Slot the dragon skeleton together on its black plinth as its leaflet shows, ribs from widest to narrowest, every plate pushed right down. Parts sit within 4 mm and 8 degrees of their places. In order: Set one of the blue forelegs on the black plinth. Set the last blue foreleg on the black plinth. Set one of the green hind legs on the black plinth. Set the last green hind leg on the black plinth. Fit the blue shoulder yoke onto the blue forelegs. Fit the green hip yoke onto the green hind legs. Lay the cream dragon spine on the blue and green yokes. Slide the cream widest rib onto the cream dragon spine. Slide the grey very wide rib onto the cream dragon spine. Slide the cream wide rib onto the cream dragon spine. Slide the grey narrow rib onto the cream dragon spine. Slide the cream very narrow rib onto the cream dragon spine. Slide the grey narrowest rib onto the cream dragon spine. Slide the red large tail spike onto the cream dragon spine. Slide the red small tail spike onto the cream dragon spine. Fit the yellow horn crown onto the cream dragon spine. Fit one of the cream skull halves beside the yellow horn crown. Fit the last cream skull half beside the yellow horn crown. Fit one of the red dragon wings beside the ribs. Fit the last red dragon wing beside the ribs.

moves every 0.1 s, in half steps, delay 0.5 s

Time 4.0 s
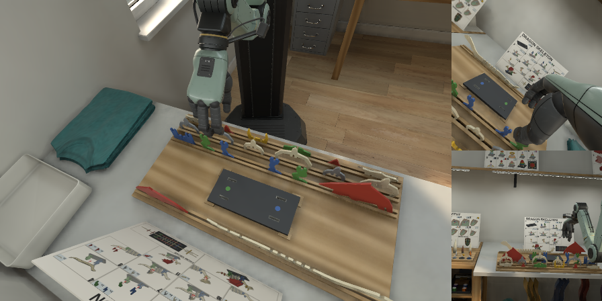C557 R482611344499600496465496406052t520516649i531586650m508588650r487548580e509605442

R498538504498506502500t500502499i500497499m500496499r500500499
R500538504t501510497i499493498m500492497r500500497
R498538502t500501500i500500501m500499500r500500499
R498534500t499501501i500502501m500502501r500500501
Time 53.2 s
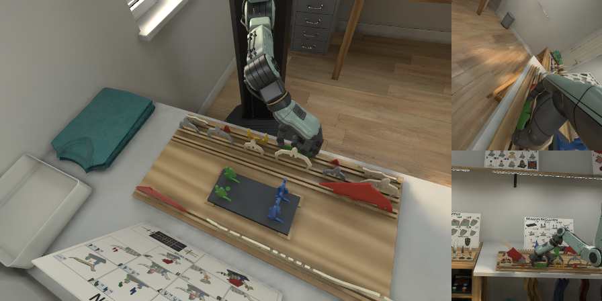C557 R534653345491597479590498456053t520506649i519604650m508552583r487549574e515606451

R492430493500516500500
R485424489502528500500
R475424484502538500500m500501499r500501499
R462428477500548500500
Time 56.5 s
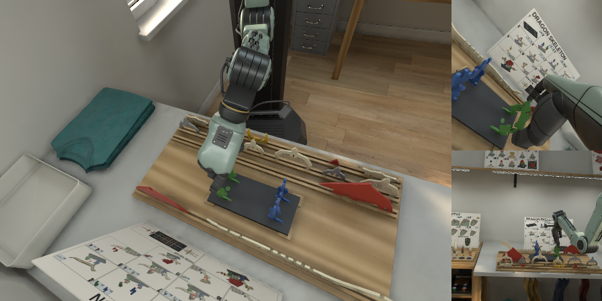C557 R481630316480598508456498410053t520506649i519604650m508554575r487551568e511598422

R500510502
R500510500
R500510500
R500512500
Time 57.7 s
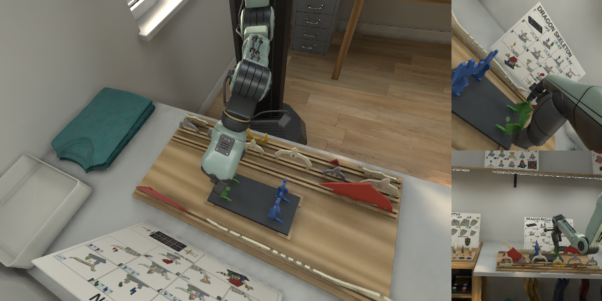C557 R481636316479598508456498410053t519506649i519604650m508554575r487551568e511599424

hold
Rt500499500i500501500
R500498500t500499500
R500492500t500497500i500503500
R500484498t500494500i500508500m500499504r500499503
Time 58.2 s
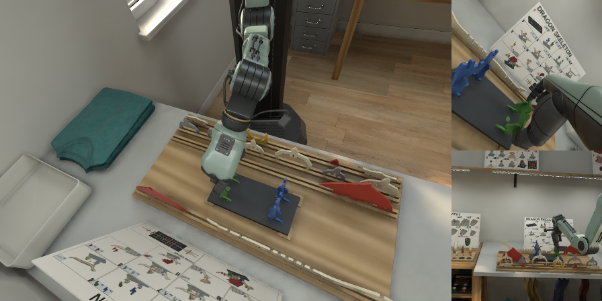C557 R481636316480598508456498410054t519506649i519604649m508554575r487551568e511599424

R500476498t500494500m500498508r500498507
R500472500t501497500i501504500m500499510r500497508
R500474502m500499508r500498508
R500480500t500501500m500500506
R500490500r500500503
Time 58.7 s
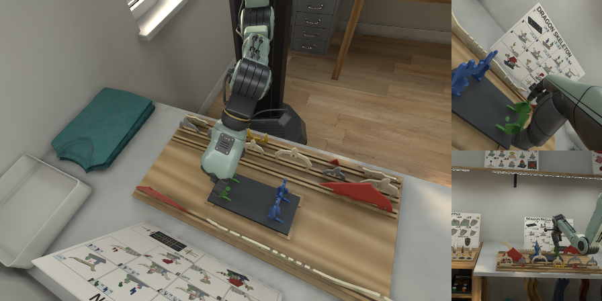C557 R481635316479598508456498410059t519503649i519607650m508554575r487551568e511599424

hold
Rm500500501r500500501
hold
R500498500
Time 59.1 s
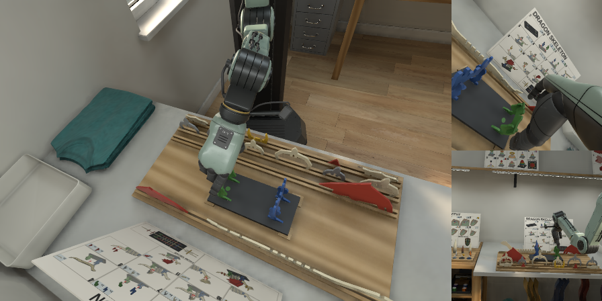C557 R481630316479598508456498410065t520498649i519613650m508552586r487548577e511599423

hold
Re498512494
Re499524492
Re499528490
Re499526488
Re499526488
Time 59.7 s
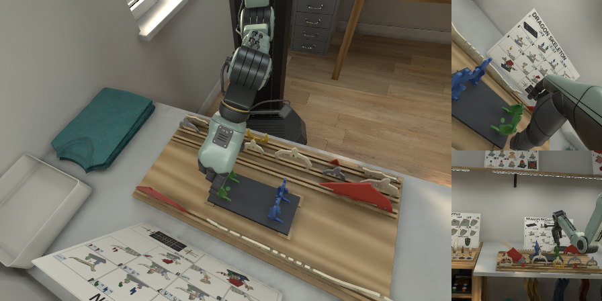C557 R481629316480598508456498410064t519499649i520613650m508552589r487548579e511598422

R500500500e499522490
Re499516492
hold
hold
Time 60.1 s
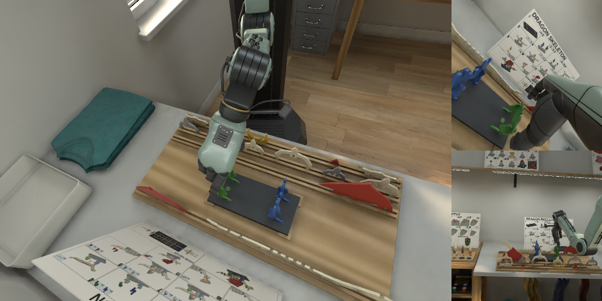C557 R481629316480598508456498410064t519499649i520613650m508552589r487548579e511603421

hold
R500502500
hold
hold
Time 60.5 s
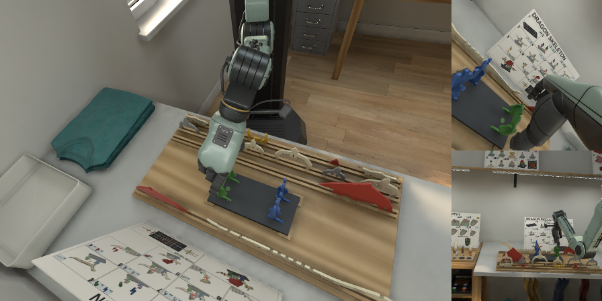C557 R481629316479598508456498410064t519499649i520613650m508552589r487548579e510607419

Rt500499500i501502500m499500504
Rt500496501i504506501m499502522
Rt500491500i507509500m498524547
Rt500490499i509508500m500563554
Ri507506499m501562535
Rm502543511
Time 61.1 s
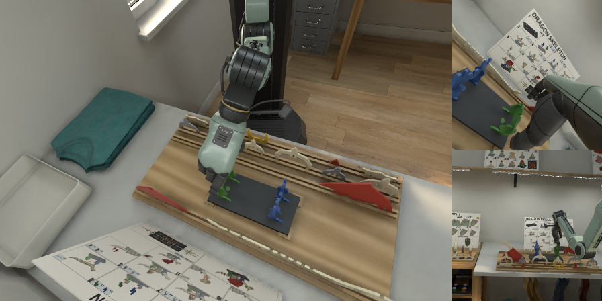C557 R481629316480598508456498410064t519499649i520613650m508552589r487548579e510607419

Rm501522501
Rm501511500
hold
R500496500t500506501i500497501m500495500
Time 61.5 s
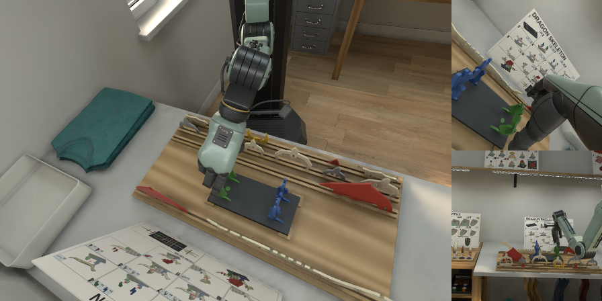C557 R481629316480598508456498410089t519490648i527622650m506575638r487548579e510607419

R500488500t500510501i500494501m500490500
R504476496t500512501i500491501m500488500
R511460487498500498500t500511500i500490500m500489500
R518452475t500511500i500490500m500489500
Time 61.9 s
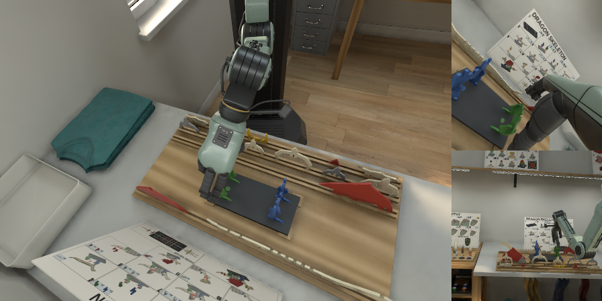C557 R481629316480598508456498410115t519487648i530626649m508624650r487548579e510607419

R527458464498500498500t500511500i500490500m500489500
R533470456498500498500t500511500i501490500m500489500
R538480453496500496500t500511500i501490500m500489500
R540486451496500496500t500510500i500490500m500489500
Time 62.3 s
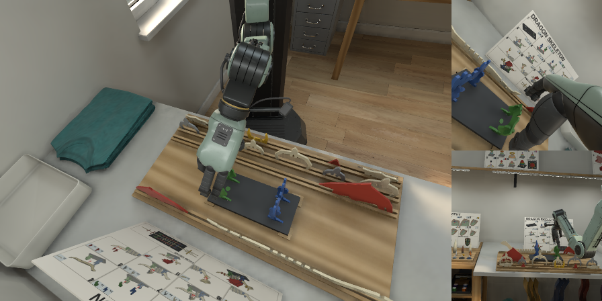C557 R481626316480598508456498410101t520497649i530619650m508616650r487548579e510607417

R540494449496500496500t500509500i500490500m500489500
R540500449494500494500t500508500i500490500m500489500
R540506449492500493500t500509500i500489500m500489500
R540510449492500493500t500509500i500489500m500489500
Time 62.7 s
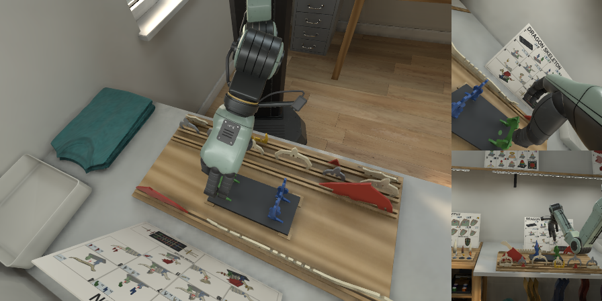C557 R487617308481598507456498410074t520511649i530606650m508602650r487548579e512602409

R538514451494498496500t500510500i500489500m500489500
R538516451494498496500t500510500m500495500
R538522453492500493500t500504500i500493500m500496500
R538526453492500493500t500504500i500494500
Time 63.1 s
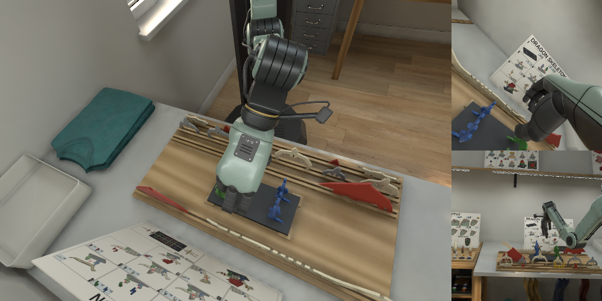C557 R496616297485599504456497410049t519522649i531593650m508588650r487548579e515597401

R536528455494500496500t500502499i500497499m500497499
R533534456494500496500t500501500i500498500m500499500
R531538458t500502500i500499500
R529544462496498498500i500499500m500501500
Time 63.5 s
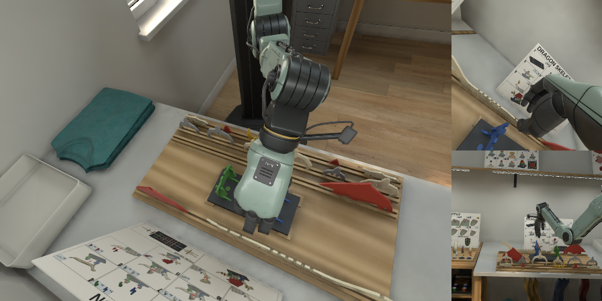C557 R505619286489599501456496410025t520534649i531580651m508575650r487548579e518592395

R526550468496498498500
R520554473496500498500
R513554481496500498500
R507546490
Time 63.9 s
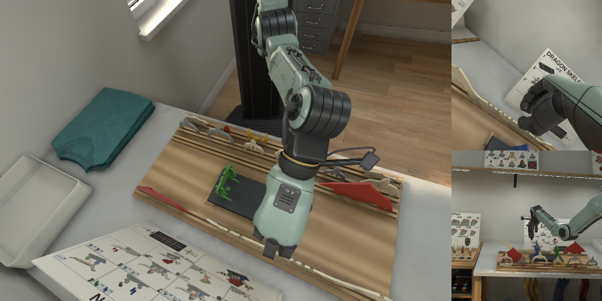C557 R513625275493600497456494411017t520537649i531575650m508573650r487548579e521587390

R502534498
R500520500
hold
hold
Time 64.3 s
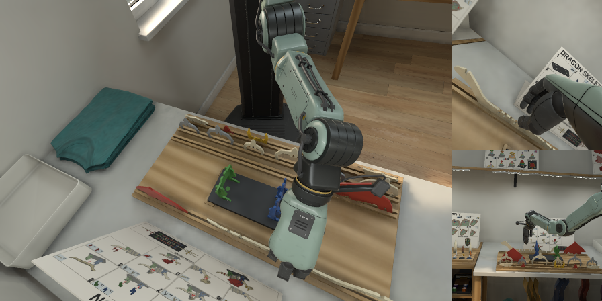C557 R519636268494600496456494410016t520539649i531573650m508574650r487548579e523581385

hold
R498506500
R500512500
R500518502
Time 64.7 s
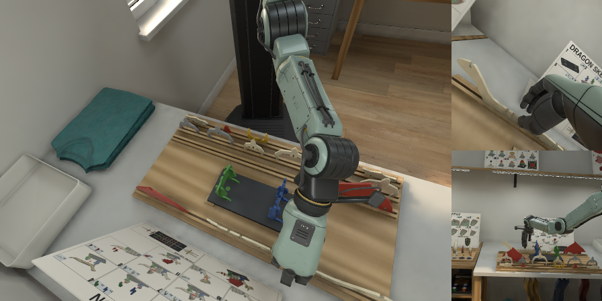C557 R520644266495600495456493410016t520539649i531574650m508574650r487548579e523579384

R500520502
R500522502
R500518500t500502500i500498500m500499500
R500514500t500505500i500495500m500495500
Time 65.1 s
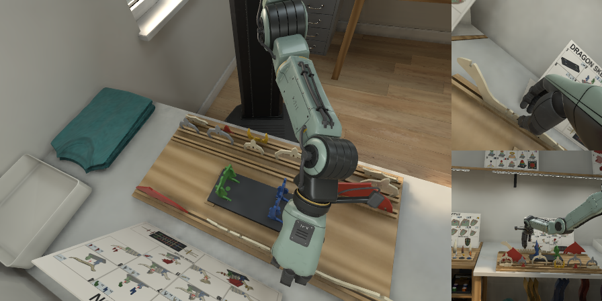C557 R520644266495600495456493410016t520539649i531574650m508574650r487548579e523579384

R500508500t500505500i500495500
R500504500t500505500i500494500m500495500
Rt500505500i500494500m500495500
Rt499505500i500494500m500495500
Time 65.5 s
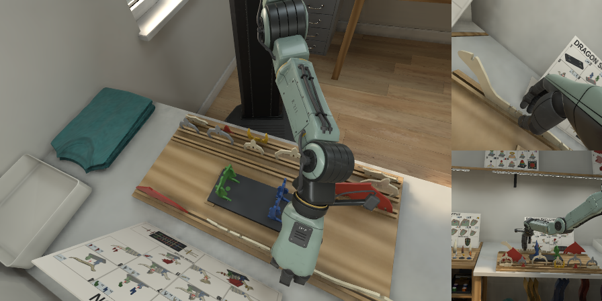C557 R520649267495600495456493410016t520539649i531574650m508574650r487548579e523578383

Rt499500500i500499500m500495500
R500500500t500505498i499497499m500499499
Rt501511496i498495498m500497498r500501498
Rt502517494i498492497m499495497r500500496
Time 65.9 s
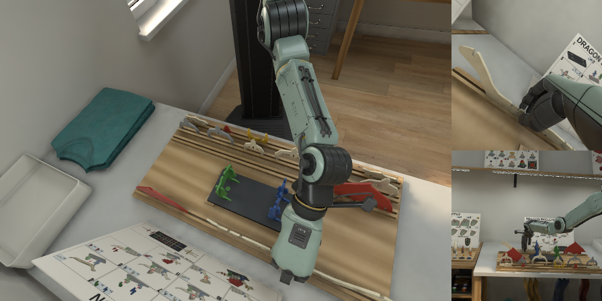C557 R520651267495600495456493410006t520544649i531568650m508569650r487548579e524578383

Rt502517495m499494497
R500498500t502516495i498491497m499493497r500500497
R500490500r500500497
R500478500r500500497
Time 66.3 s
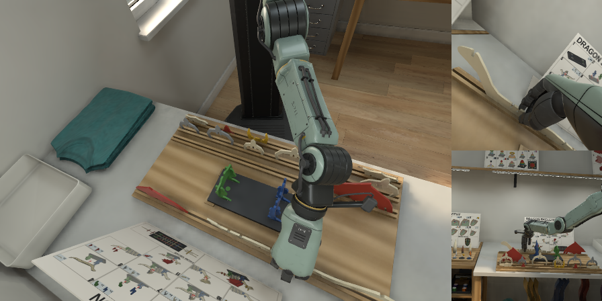C557 R520651267495600495456493410002t520544649i531565651m508565650r487548579e524578383

R500460502r500501497
R498446504r500501497
R493434512
R490426521r500501497
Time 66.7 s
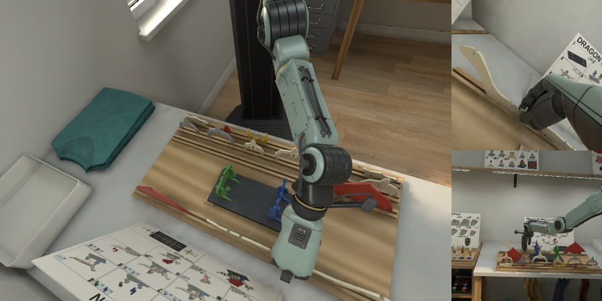C557 R520651267495600495456493410000t520547649i531565650m508566650r487548575e524578383

R484428531500500498500
R479432541
R474436548r500501498
R472440558
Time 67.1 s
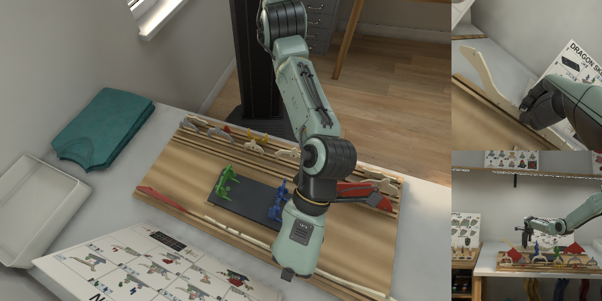C557 R520643267495600494456493410000t520546649i531565651m508565650r487549571e523580385

R465446570500502500500
R460456579
R457468585
R455488585
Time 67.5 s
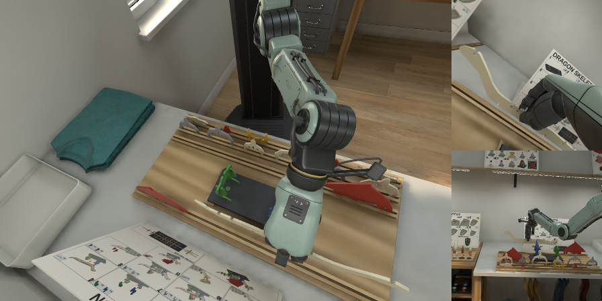C557 R516627273496600493456492410000t520546649i531565651m508565650r487550569e521587391

R458508581
R469528560
R481540535
R491538515
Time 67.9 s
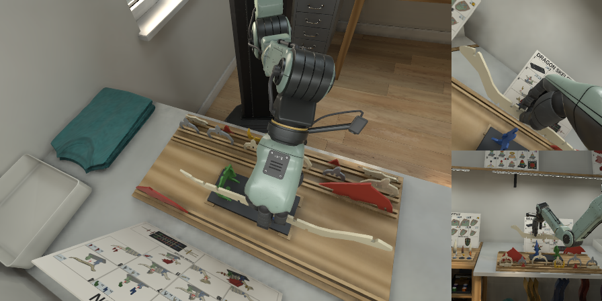C557 R509615288496600492456491411000t520546649i531565651m508565650r487551567e518596400

R498526504
R500512500
hold
hold
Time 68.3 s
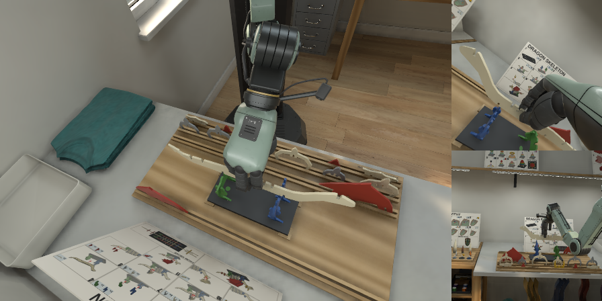C557 R501616305496600492456491411000t520546649i531565651m508565650r487551567e514605413

hold
R500504502498500500500
R502508502
R500510502498500500500
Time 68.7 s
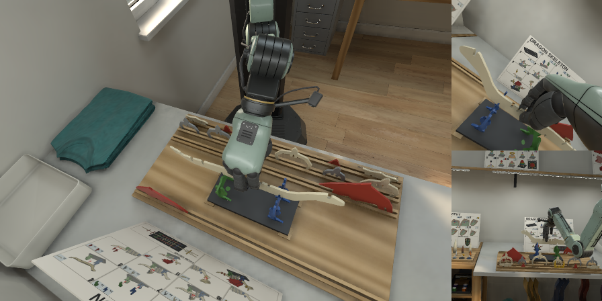C557 R499622307496600493455492411000t520546649i531565651m508565650r487551567e514606416

R500510500
R500512500
R500510500
R500510500
R500508500
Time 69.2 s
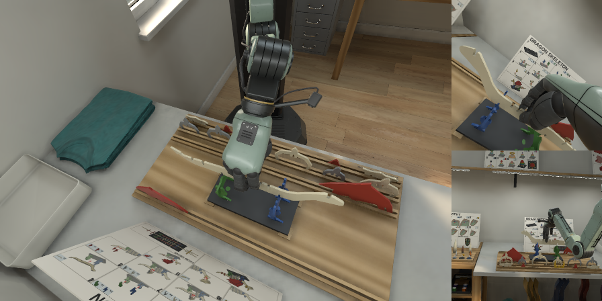C557 R499623307496600492455491411000t520546649i531565651m508565650r487551567e514607417

R500508500
R500510500
R500512500
R500510500
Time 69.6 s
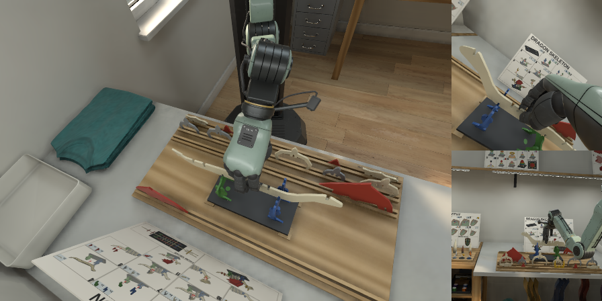C557 R499625307496600492455491411000t520546649i531565651m508565650r487551567e514608419

R500510502
R500510502
R500510500
R500508500
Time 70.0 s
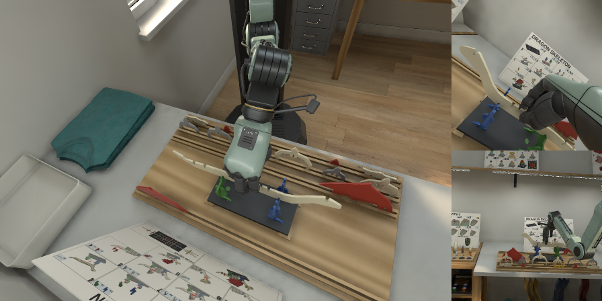C557 R499628307496600492455491411000t520546649i531565651m508565650r487551567e514608419

R500506500
R500504500500498500500
hold
R500504500500500500500
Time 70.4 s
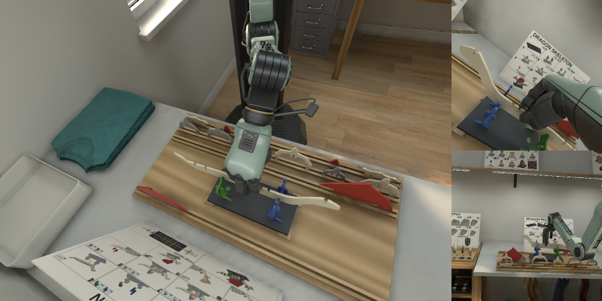C557 R499630307496600492455491411000t520546649i531565651m508565650r487551567e514608420

hold
hold
R500502500t501508497i499495498m500496498
R500500500t500501500i500499500m500499500
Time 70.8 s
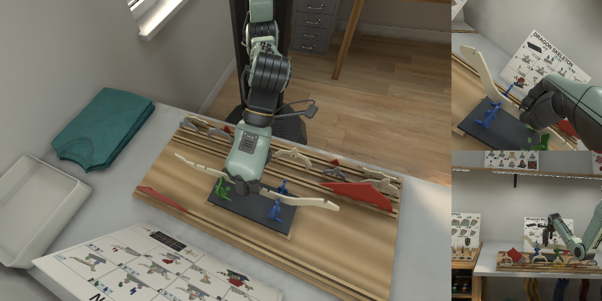C557 R499631307496600492456491411000t520546649i531565651m508565650r487551567e514609421

Rt500499500i500501500m500501500
hold
Rt500500499i500501500m500501500
Rt500499500i500501500m500501500
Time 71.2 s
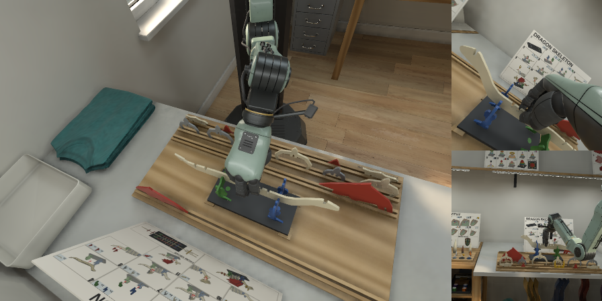C557 R499631307496600491456490411000t520546649i531565651m508565650r487551567e514609421

R500494500t500496500i500505500m500505500
R500486500t500492500i500509500m500508500r500498505
R500478500t500495500i500507500m500506500r500497507
R500474500r500497508
R500478500i500500499r500499507
R500484500r500500505
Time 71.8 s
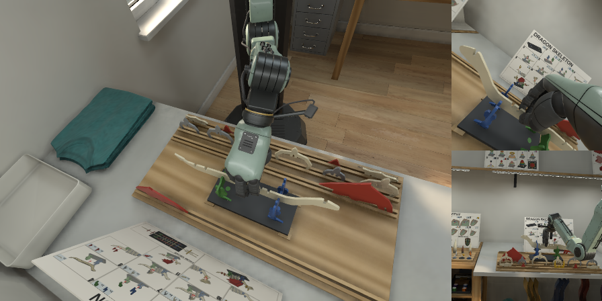C557 R499631307496600492456491411004t519544649i531567651m508567650r487551567e514609421

R500490500r500501504
hold
Rt500501500
hold
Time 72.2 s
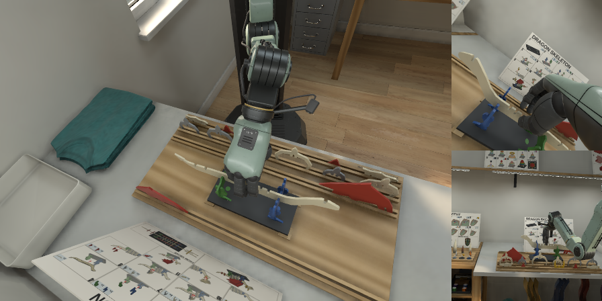C557 R499627307496600491456491411017t519538649i531574651m508574650r487548574e514608419

hold
R500502500
Re500492504
Re499486508
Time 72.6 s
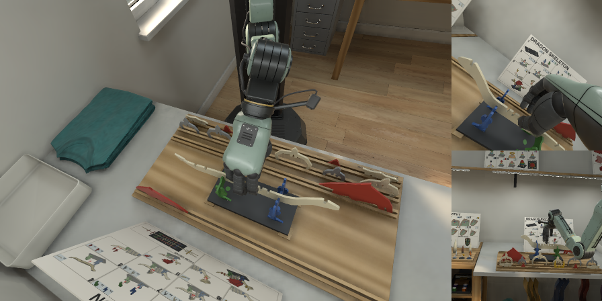C557 R499624307496600492456491411016t519538649i531574650m508574650r487549580e514607418

Re501482510
Re501478510
R500502500e501474512
Re501470514
Re501468514
Re501466512
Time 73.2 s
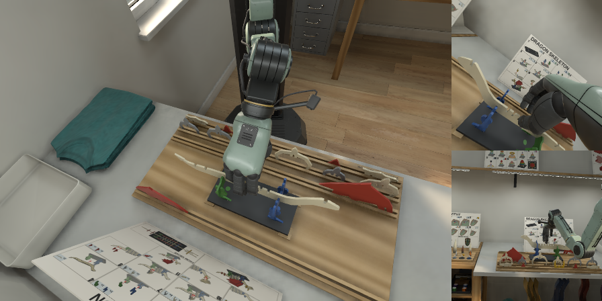C557 R499625307496600492456491411016t519539649i531574650m508574650r487549580e514606419

Re501466512
Re501466512
Re501466512
Re501464510
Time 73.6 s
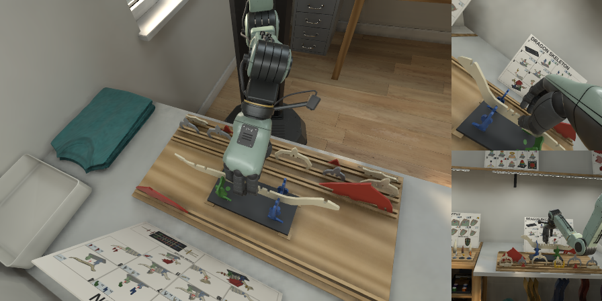C557 R499625307496600492456491411016t519539649i531574650m508574650r487549580e514600421

Re501464508
R500498500e499468508
Re500474506
Re500480504
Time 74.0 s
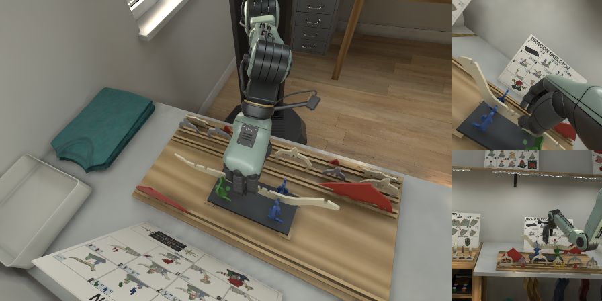C557 R499625307496600492456491411016t519539649i531574650m508574650r487549580e514592424

Re500484504
R500498500
hold
hold
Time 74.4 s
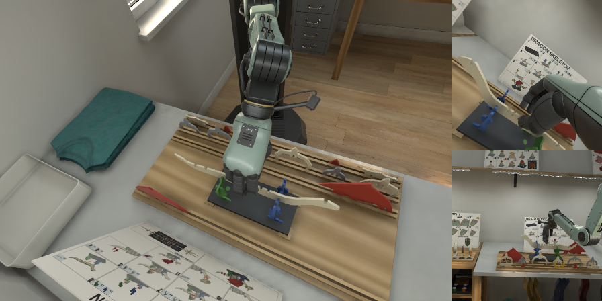C557 R499625307496600492456491411016t519539649i531574650m508574650r487549580e514585426

Rt500499500i500502501m500499499
Rt499489502i499513503m499494496
Rt500471503i498529504m498479474
Rt500457500i491542499m499481455
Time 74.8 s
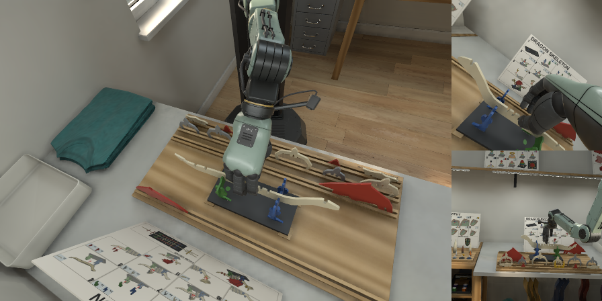C557 R499625307496600492456491411016t519539649i531574650m508574650r487549580e514581426

Rt501464498i491536496m500489455
Rt501475496i493522495m501499468
Rt500488497i496509497m501498487
Ri498503499m501499493
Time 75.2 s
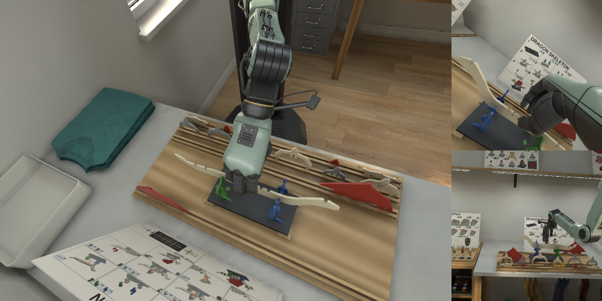C557 R499625307496600492456491411024t519533650i530582652m507570647r487549580e514581426

Rm501500497
R502496502500498500500t500504501i500497501
R504486504500496500500t500508501i500494501
R507478509500492500500t500511501i500491502
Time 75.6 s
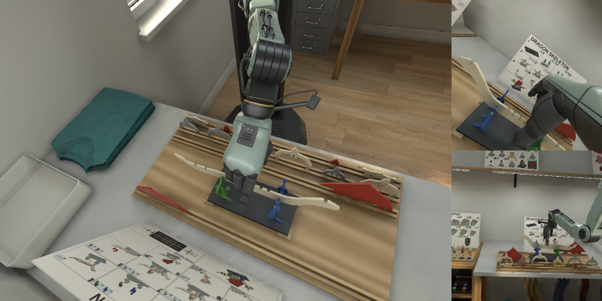C557 R499625307496600492456491411079t520490648i521623649m507553594r487549580e514581426

R515474513500484500500t500511500i500490501
R523474520500478502500t500510500i500490500
R526478524500472502500t500510500i500489500
R528484526502466502500t500511500i500490500
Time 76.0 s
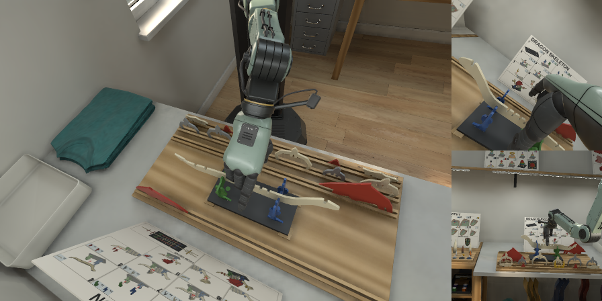C557 R500624307496600492457491410079t520490648i520624649m508552590r487549580e514581426

R528486526502460502500t500511500i500490500
R528490528502452502500t500510500i500490500
R528494528502446502500t500509500i500490500
R530496526502444502500t500509500i500489500
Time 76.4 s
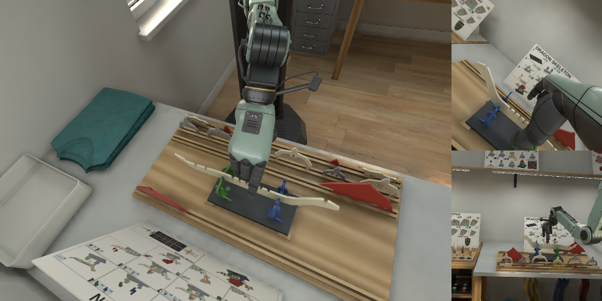C557 R504618311496599491469490405059t520503649i520610650m508552590r487549580e514582429

R530498526502442500500t500509500i500489500
R530500528502442500500t500509500i500489500
R530502528502442502500t500510500i500494500
R530506528502444502500t500503500i500494500
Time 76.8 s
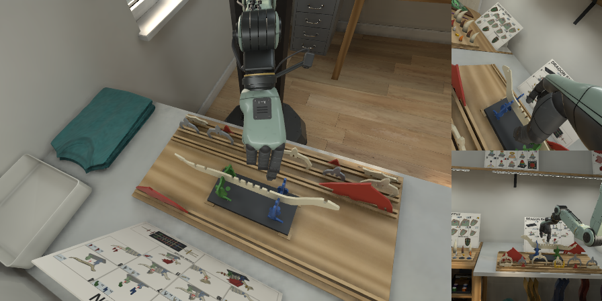C557 R510616317497599490502490400039t520516649i520597650m508552590r487549580e513584435

R530510526502448502500t500504500
R530512526502454502500t500501499i500496499
R528514524502460500500t500507498i501492498m500500498r500500498
R526520524502466500500t500502500i500499500m499500500r500499500
